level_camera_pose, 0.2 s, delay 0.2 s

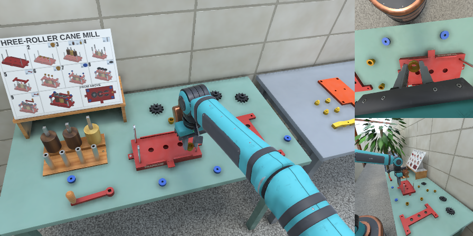R 74 743 582, 0 100 0, -92 1 -39, 28. Camera 869, 3 72 69, 100 -4 0
R518686396500600500408501461028

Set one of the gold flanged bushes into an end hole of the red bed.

R511690414501600500407501464000
